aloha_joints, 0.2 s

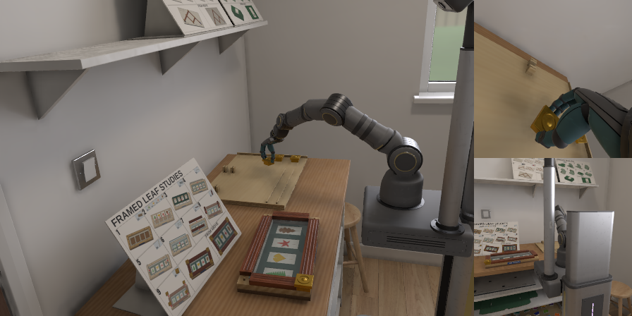R joints -2 50 -44 78 51 30 -22, 588 -269 75, 0 0 -100, 82 -57 0, 38, tips 13 13 104, 17 63 105, 3 64 105. Torso joints 558. Base. Camera 169 1269 702, 32 -88 -36, -95 -32 -7
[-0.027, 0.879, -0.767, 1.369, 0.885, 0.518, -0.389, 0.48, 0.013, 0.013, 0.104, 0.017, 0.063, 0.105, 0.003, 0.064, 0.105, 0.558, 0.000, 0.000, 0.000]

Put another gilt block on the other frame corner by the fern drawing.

[-0.225, 0.739, -0.799, 1.576, 0.828, 0.457, -0.365, 0.30, 0.015, 0.034, 0.100, 0.017, 0.049, 0.102, 0.003, 0.056, 0.103, 0.558, 0.000, 0.000, 0.000]
